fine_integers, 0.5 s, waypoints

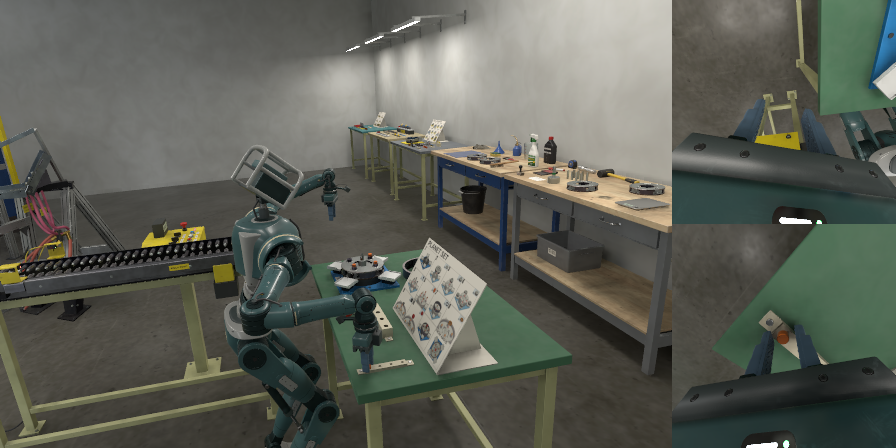R 200 -549 22, 0 0 -100, 64 77 0, 30. L 424 425 200, 0 0 -100, -49 -87 0, 50. Base. Camera -203 -1638 819, 28 91 -29, 94 -32 -8
20035,-54941,2205,10723,29491,53,2957,42448,42493,20030,-30374,7987,26,5027,0,0,0

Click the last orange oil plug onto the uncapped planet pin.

20069,-55075,2003,10773,29455,39,0,42470,42456,20058,-30374,7984,27,5027,-16,18,5
